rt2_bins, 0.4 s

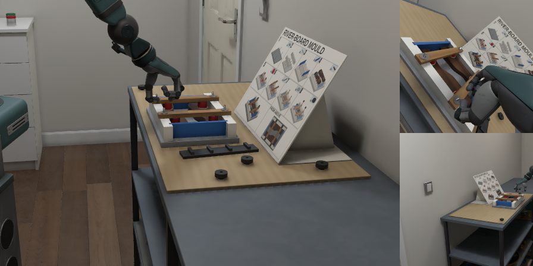R 329 -394 974, 0 0 -100, 53 -85 0, 14, tips 18 26 106, 18 67 108, 7 44 74. Base. Camera -1094 -649 1405, 94 10 -34, 12 -99 2

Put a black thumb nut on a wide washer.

0 128 128 130 128 128 128 212 128 126 132 127 132 133 128 128 128 128 128 128
